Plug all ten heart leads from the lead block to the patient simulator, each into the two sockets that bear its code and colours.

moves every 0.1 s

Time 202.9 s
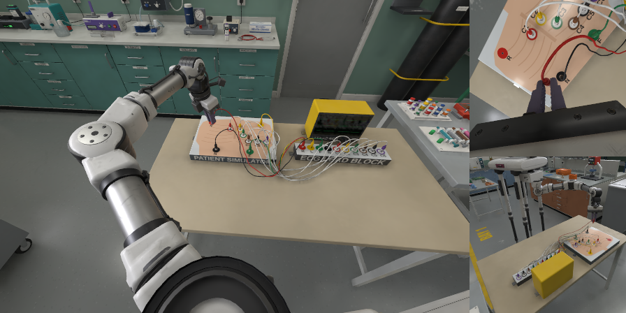C547 R475622409517597516572500430011e439568313

R491503563514479488500e518518516
R491507563514480490500e523518518
R492520559514481492500e524524518
R494534552514482493500e521528514
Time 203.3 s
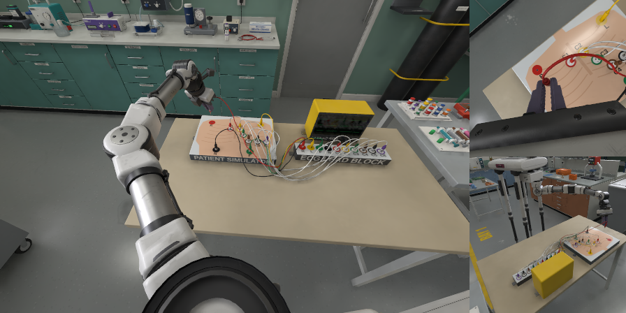C547 R471625434522589540588499452011e447575321

R497544536511485495500
R499546521508489497500
R501537509504494499500
R501526504
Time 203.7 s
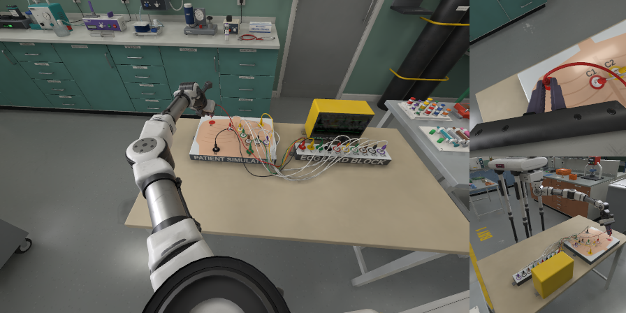C547 R470642444519583553594500466011e452586323

R502513502
hold
hold
hold
hold
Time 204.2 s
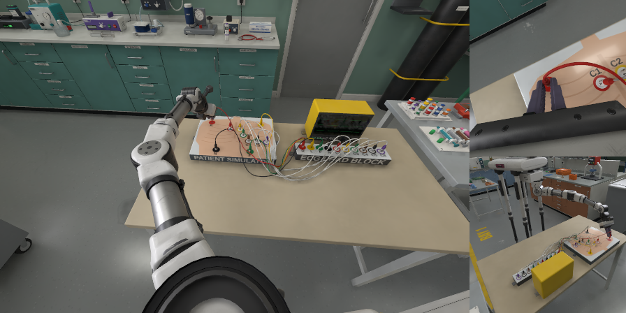C547 R470645445519583553594500466011e453588323

hold
R499501500
R498504500
R498509500
R499513500
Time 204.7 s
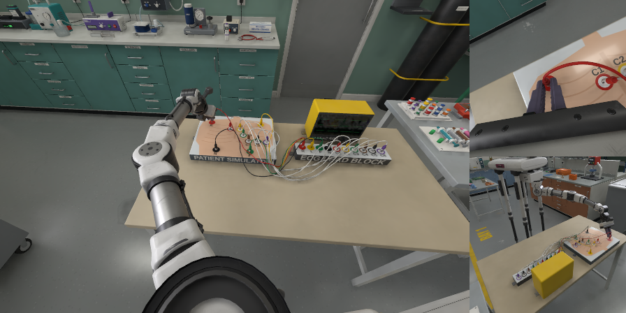C547 R469647445519583553594500466011e453589324

R500518500
R499523499
R499520499
hold
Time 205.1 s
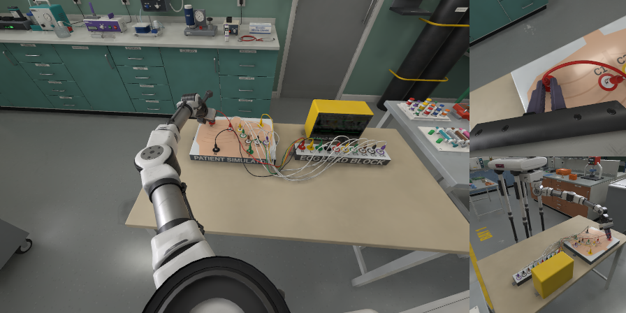C547 R470650446520581555594500466011e453592324

R499511499
R499500499e501493501
R499498499e501491501
Re501494500
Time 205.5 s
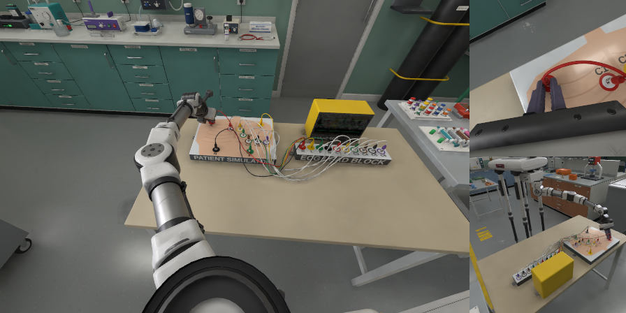C547 R470650445519582553594500466011e454590323

hold
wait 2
R500499500500500500500
hold
hold
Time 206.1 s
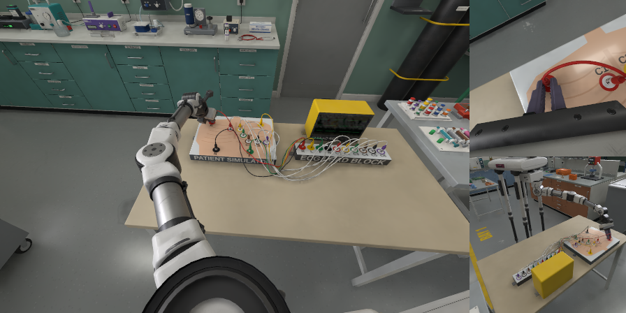C547 R470651445519582553594500466011e454590324

hold
R500499499500500500510
R500499500500500500506
hold
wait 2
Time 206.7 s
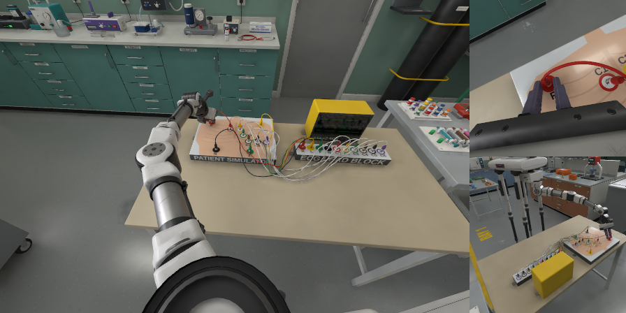C547 R470650445519582553594500466021e454590324

hold
R499497497
R497489492
R494476485
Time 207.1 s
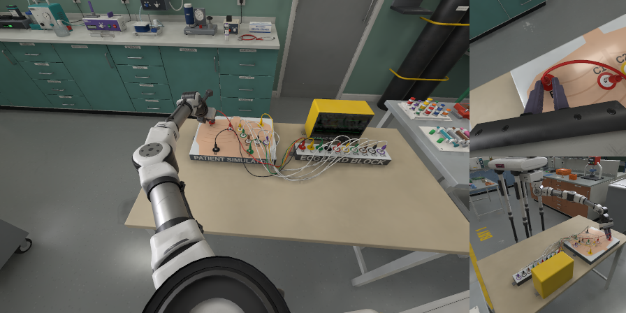C547 R469649444519582553594500466017e452589323

R492461476
R490450467e457468471
R489445460e457464466
R491446457500501500540e461465463
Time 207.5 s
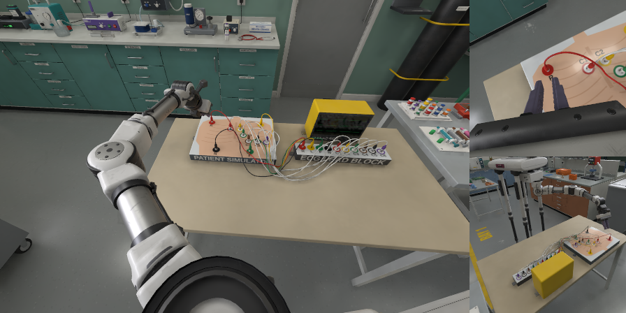C547 R465631432518582554594500467017e436578312

R494452459500501500540e469471467
R497463465499501500540e477477470
R498474475499500499540e486483481
R499484485499500499540
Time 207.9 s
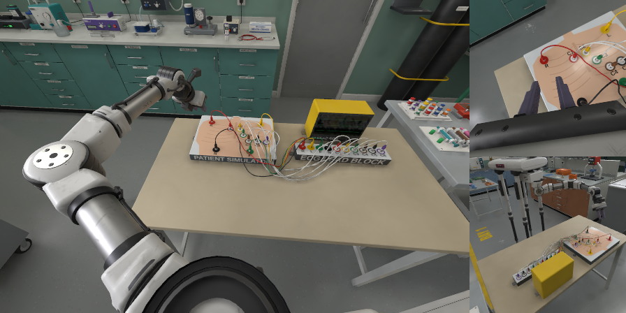C547 R464615418519582554594500467037e426568300

R500493493500500500540
R501499498500501500540
R500501500500500500540
R500500500500500500540
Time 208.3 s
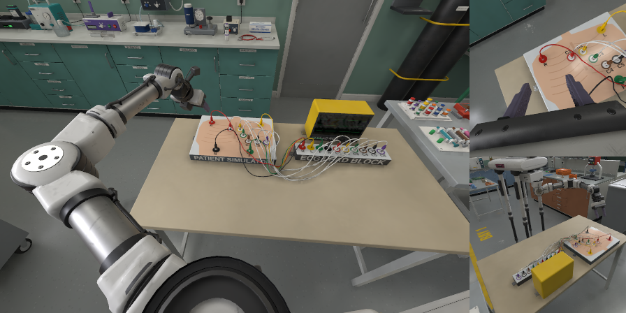C547 R463614416519582553594500466064e425567298

R500500500500500500539
hold
hold
hold
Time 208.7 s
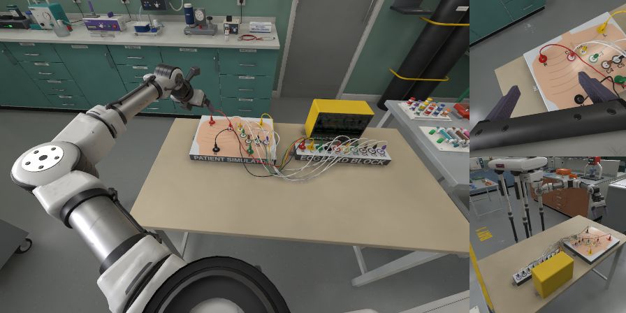C547 R464614416519582553594500466110e425567298

hold
hold
hold
hold
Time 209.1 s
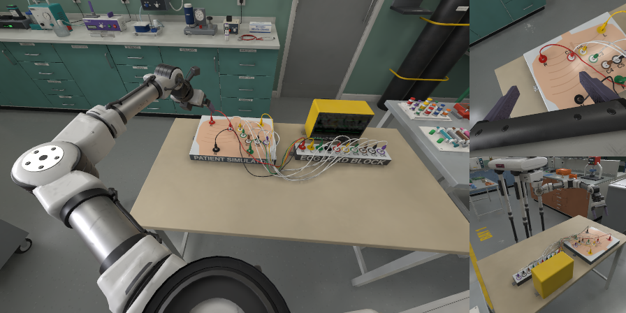C547 R464614416519582553594500467110e425567298

hold
hold
hold
hold
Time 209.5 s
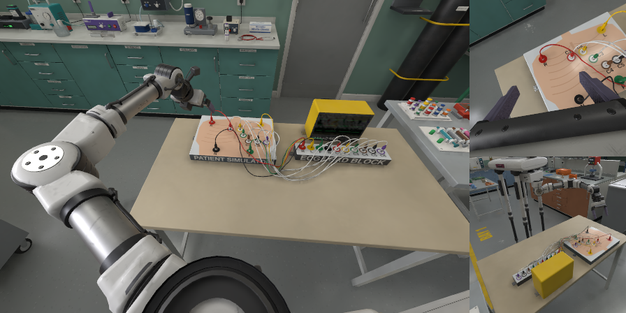C547 R463614416519582553594500467110e425567298

done
